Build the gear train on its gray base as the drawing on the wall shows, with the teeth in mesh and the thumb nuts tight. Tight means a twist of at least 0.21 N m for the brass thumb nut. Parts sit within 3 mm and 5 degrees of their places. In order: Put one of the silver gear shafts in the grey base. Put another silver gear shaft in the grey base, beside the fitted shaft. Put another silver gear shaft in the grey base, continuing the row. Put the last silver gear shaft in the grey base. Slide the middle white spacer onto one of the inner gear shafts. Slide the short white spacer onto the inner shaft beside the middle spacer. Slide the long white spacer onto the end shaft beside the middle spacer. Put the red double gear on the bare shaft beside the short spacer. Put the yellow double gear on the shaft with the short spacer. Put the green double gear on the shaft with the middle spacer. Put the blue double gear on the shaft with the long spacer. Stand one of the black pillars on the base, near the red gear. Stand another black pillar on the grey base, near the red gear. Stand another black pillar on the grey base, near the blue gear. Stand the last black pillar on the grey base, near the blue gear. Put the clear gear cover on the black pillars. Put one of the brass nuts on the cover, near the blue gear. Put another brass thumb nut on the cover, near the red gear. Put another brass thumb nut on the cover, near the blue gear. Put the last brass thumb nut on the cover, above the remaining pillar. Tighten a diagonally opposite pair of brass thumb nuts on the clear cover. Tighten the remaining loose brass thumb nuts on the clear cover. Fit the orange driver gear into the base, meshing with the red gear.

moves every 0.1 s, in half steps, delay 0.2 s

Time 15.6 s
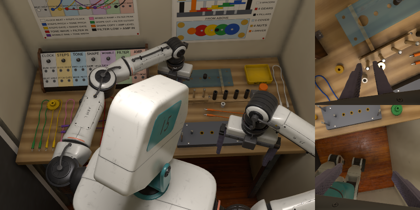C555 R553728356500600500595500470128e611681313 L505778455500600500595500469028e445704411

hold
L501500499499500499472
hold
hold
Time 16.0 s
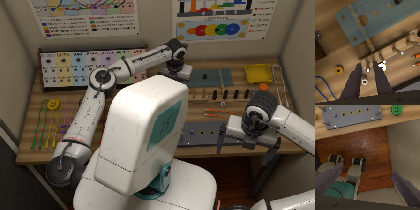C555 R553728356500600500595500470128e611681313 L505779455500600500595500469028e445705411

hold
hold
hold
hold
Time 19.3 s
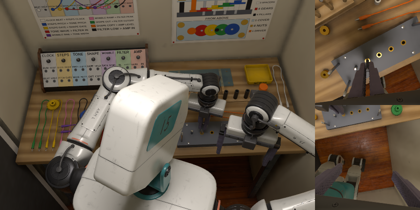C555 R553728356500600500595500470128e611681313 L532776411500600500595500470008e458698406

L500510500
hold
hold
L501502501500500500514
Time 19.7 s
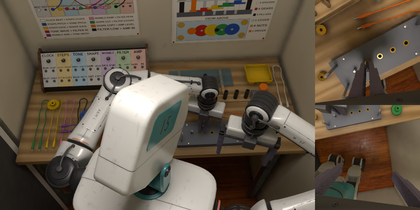C555 R553728356500600500595500470128e611681313 L532779411500600500595500470008e458699406

hold
hold
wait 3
L499490499
L500474500
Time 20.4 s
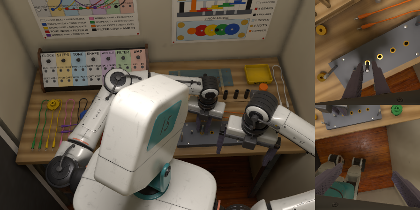C555 R553728356500600500595500470128e611681313 L532780411500600500595500470022e458699406

L499458501
L499448504e497468494
L495448514500500500506
L488456533
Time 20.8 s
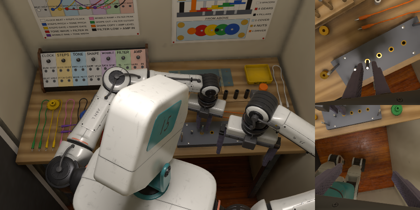C555 R553728356500600500595500470128e611681313 L532773411500600500595500470022e457695405

L481468556
L474478574
L469488586
L466496592
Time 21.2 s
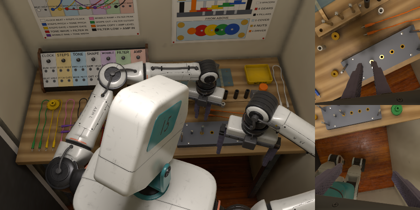C555 R553728356500600500595500470128e611681313 L529764421500600500595500470028e454693406

L468500593
L469504592
L470508584
L474518574
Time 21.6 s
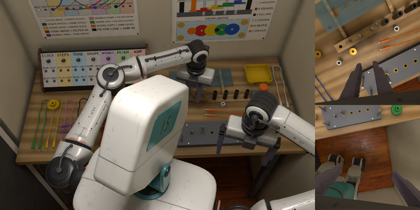C555 R553728356500600500595500470128e611681313 L521763441500600499595499470028e455697407

L483524553
L492524526
L499518510
hold
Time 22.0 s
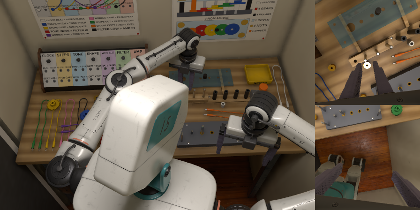C555 R553728356500600500595500470128e611681313 L516767455500600499595499470028e460702405

hold
hold
L499500501
L499506501
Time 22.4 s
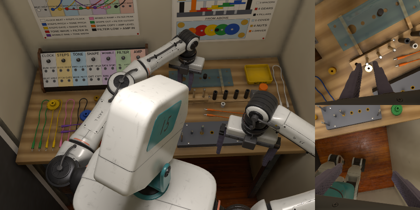C555 R553728356500600500595500470128e611681313 L516769455500600500595500470028e460703405

L500518500
L500532500
L500544500e501514501
L500540500
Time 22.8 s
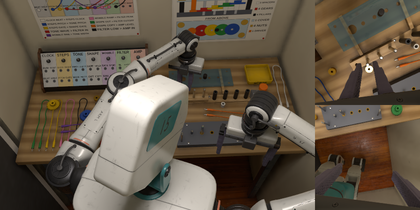C555 R553728356500600500595500470128e611681313 L516771456500600500595500470028e460705405

L500526500
L500516500
hold
hold
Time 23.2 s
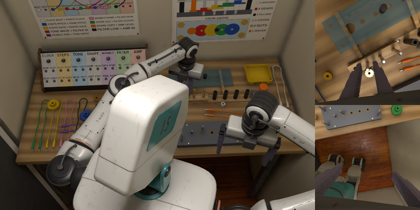C555 R553728356500600500595500470128e611681313 L516779456500600500595500470028e460707406

L500498500500500500472
hold
L500500500
hold
hold
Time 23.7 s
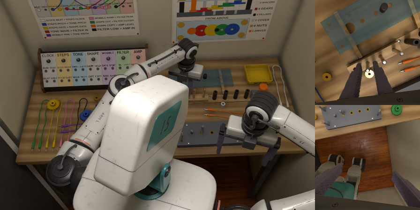C555 R553728356500600500595500470128e611681313 L516779456500600500595500470018e460707406

hold
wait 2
L500482500
L501464499
L503450494
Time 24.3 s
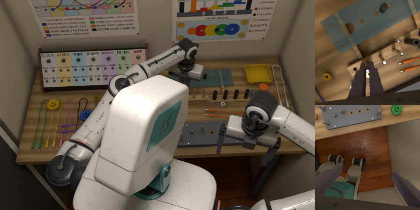C555 R553728356500600500595500470128e611681313 L516778456500600500595500470008e460706406

L508446486
L519452468
L531464449
L539476432
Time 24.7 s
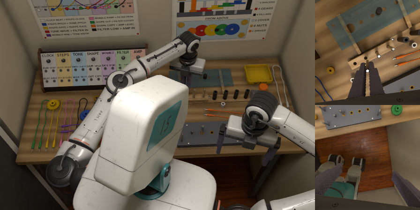C555 R553728356500600500595500470128e611681313 L518767452500600500595500470008e459700405

L545484419e501476496
L551492413e512478490
L552498412
L551502413
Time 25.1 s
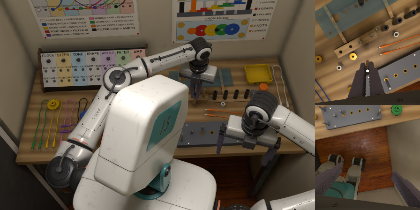C555 R553728356500600500595500470128e611681313 L528763435500600501595500470008e459695404

L550504415
L544512424
L535522439
L522528465
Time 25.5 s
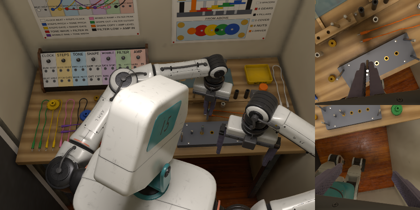C555 R553728356500600500595500470128e611681313 L539764416500600500595500470008e465694401

L509524484
L501512496
L500504500
hold
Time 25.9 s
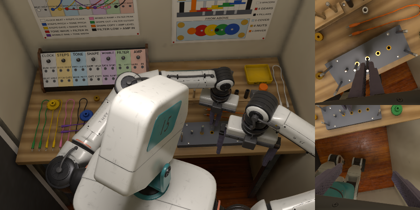C555 R553728356500600500595500470128e611681313 L542769411500600500595500470008e468697400

hold
L500512500e500500500
L500524500e503504500
L500526500
L500524500
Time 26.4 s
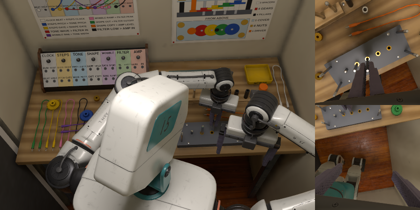C555 R553728356500600500595500470128e611681313 L542771411500600500595500470008e468697400

L501522501
L500522500
L500520500
L500518500
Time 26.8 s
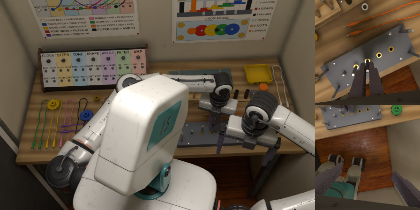C555 R553728356500600500595500470128e611681313 L542777411500600500595500470008e468700400

hold
hold
hold
L500500500500500500514
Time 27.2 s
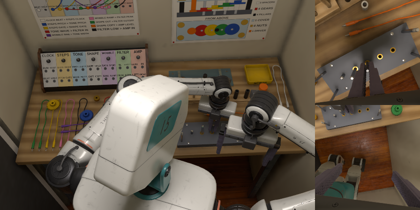C555 R553728356500600500595500470128e611681313 L542780411500600500595500470008e468701400

hold
hold
hold
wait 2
L500492500
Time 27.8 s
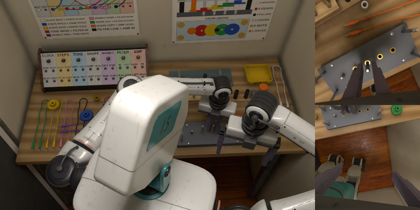C555 R553728356500600500595500470128e611681313 L542780411500600500595500470022e468701400

L500476500
L500458503
L500444506500502500500
L494446519503504500506
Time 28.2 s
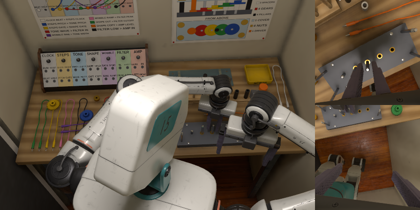C555 R553728356500600500595500470128e611681313 L542776411500600500595500470022e468699400

L484458540507506498500e482472505
L477474563508510497500e476482511
L471486580508514497500e471494514
L469496592510514495500e469504518
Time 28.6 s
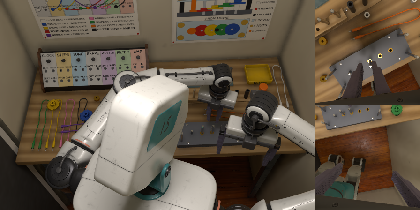C555 R553728356500600500595500470128e611681313 L540765418501600504594500466024e464694401

L468500596511516494500e468506519
L466506594513516495500e471508517
L468510593513514495500
L472516583510512495500
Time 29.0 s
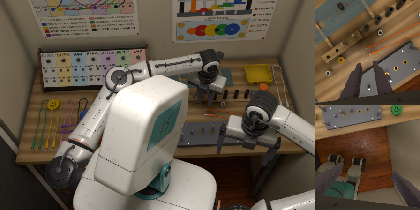C555 R553728356500600500595500470128e611681313 L533764438506599511589499455028e458695405

L477526566507510496500
L486540541506508497500
L495550520504504498500
L499546504
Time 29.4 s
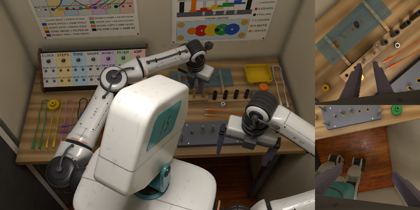C555 R553728356500600500595500470128e611681313 L527769455511598516585499447028e454701408

L500534500
L500520500
hold
hold
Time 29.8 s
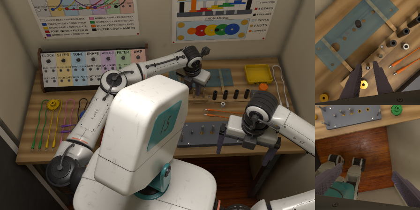C555 R553728356500600500595500470128e611681313 L526778456511598517584500446028e454705408

hold
L500500500500500500472
hold
hold
hold
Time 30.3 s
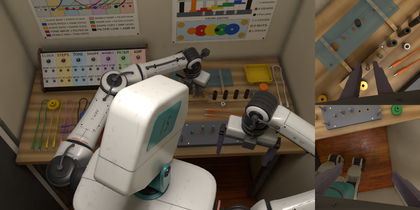C555 R553728356500600500595500470128e611681313 L527779456511598517584500446026e454705408

hold
hold
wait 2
L500482500
L501462499e500476497
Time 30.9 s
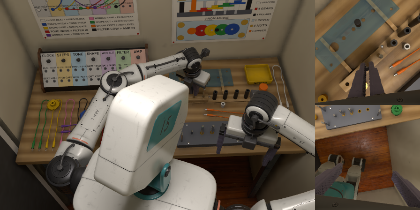C555 R553728356500600500595500470128e611681313 L527779456511598517584500446008e454705408

L503450494500504500500e496468496
L508448486500508500500e498468496
L519454468500512500500
L531464449500516500500
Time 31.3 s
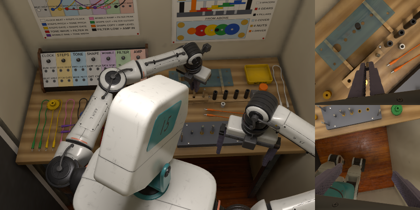C555 R553728356500600500595500470128e611681313 L527769455512598517583500444008e453699408

L542476432500522500500
L548484419500526500500
L551492413500528500500
L550496412500530500500e522490488
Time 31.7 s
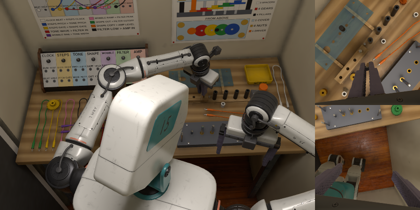C555 R553728356500600500595500470128e611681313 L536763440514598515572500431008e455695406

L550502412497530500500e528492485
L550506415497528500500
L546514425500524500500
L536522438500518500500
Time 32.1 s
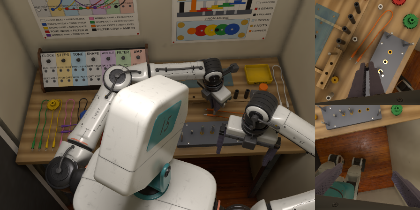C555 R553728356500600500595500470128e611681313 L547763421517598511555500416008e461694403

L521526463499512499500
L509524484499506499500
L503514497
hold
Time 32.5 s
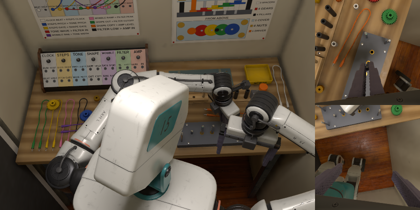C555 R553728356500600500595500470128e611681313 L552768412518598509546500411008e465696401

hold
L499512501
L499524501
L499526501
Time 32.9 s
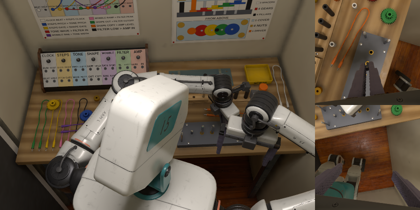C555 R553728356500600500595500470128e611681313 L553770412518598509546500411008e465697401

L499522501
L499522501
L500522500
L500520500e501500499
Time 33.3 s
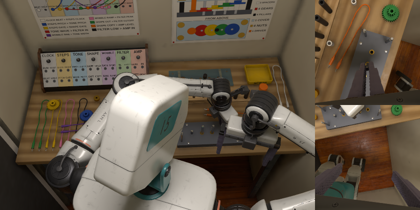C555 R553728356500600500595500470128e611681313 L552775412518598509546500411008e465700402

L500518500e501500499
L500510500e503504500
Le497500500
hold
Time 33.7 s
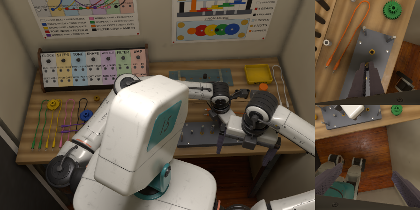C555 R553728356500600500595500470128e611681313 L552779412518598509546500411008e466701402

hold
L500500500500502500514
hold
hold
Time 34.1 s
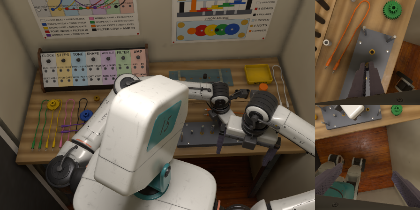C555 R553728356500600500595500470128e611681313 L552779412519598509546499411008e466701402

hold
hold
hold
L500498500
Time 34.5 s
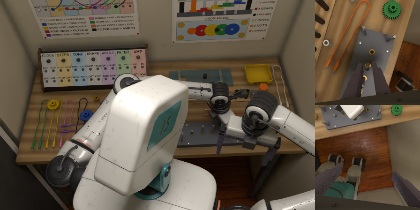C555 R553728356500600500595500470128e611681313 L552779412519598509546499411022e466701402

L500480500
L499460499
L492448500
R500502503 L479446499500500503500
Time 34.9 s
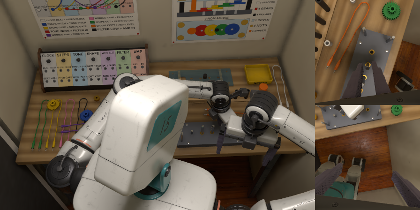C555 R553728356500600500595500470128e611681313 L552775412519598509546500411022e465699402

R496506519 L446458499499500504500
R494514538501500499500 L414472496
R488524565504500498500 L397482496496498504500e409474530
R484532587504500498460 L391488496496498507500e412474521
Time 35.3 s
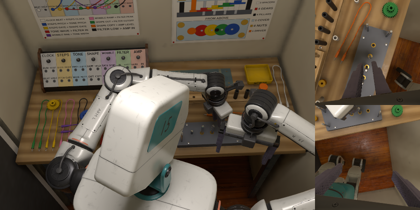C555 R552729360500600500595500470128e610681316 L541765411517598509545500411022e454693406

R485536595504500498460 L391492496495500509500e411480516
R485538598507500498460 L392490495495500509500
R483536600508500500460 L391490494495500509500
R485536598507500498460e468502560 L391490494496500507500
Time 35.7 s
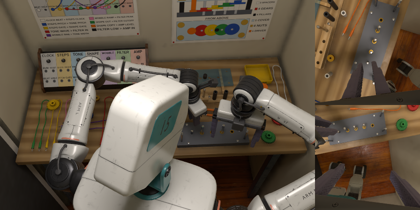C555 R549737381501600503595499470096e605681331 L517762411513599506546500411022e434688410

R485536598508500497460e465502558 L389490495496500507500
R483536600510500498460e464510556 L389490495495500509500
R485536598510500498468e461514556 L392490495495500509500
R485536598508500497500e457514555 L392490495495500509500
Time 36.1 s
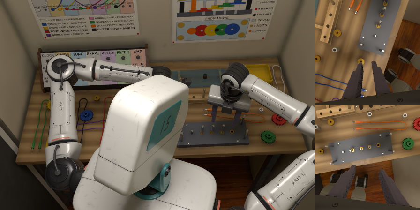C555 R545745402503600507595500470042e597682345 L493760410508600504546500411022e412687409

R483536600508500497500 L389490495495500509500
R483536600510500498500 L391492496497500509500
R483536600508500500500 L399492496496500507500e421508462
R485536598507500498500 L411494496e431510460
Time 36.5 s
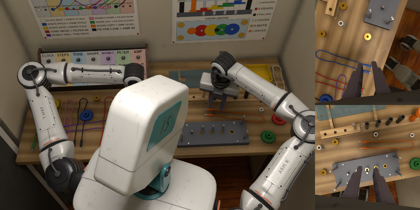C555 R542753424505599512595499470028e586687357 L469758409503600502546500411022e392689402

R485536598508500497500 L438504496497500506500
R485538598510500498500 L465510497
R487546590508500500500 L486506500
R490554575507500498500 L496502502
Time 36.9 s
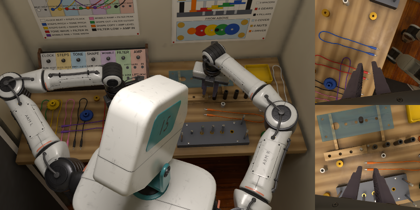C555 R539762446506599516595499470028e571694369 L455758408501600500546500411022e380691396

R493560546
R498560520
R502546507 L501500499
R500530503
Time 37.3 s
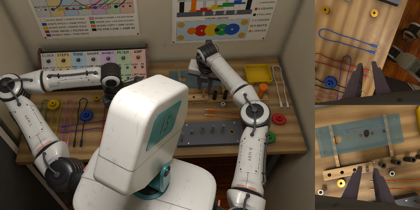C555 R537775456506598518595499470028e560703374 L454758408500600500546500411022e380691396

hold
R500504500
hold
R500500500500500500472
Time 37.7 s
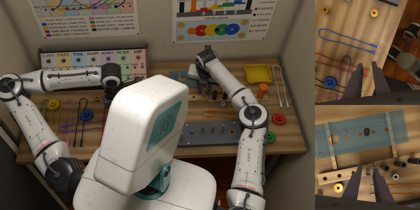C555 R537779457506598519595500470028e561705374 L454758408500600500546500411022e380691396

hold
hold
hold
hold
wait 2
